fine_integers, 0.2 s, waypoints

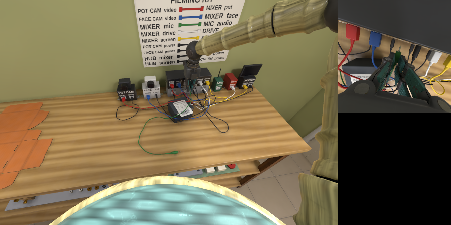R 812 -88 114, 4 0 -100, 20 -98 1, 11. Base. Head 3 48. Camera 129 3 639, 67 3 -75, 5 -100 0
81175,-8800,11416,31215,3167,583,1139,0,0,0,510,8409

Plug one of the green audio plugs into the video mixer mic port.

81070,-8176,11492,31207,3171,583,0,-10,0,-7,510,8409
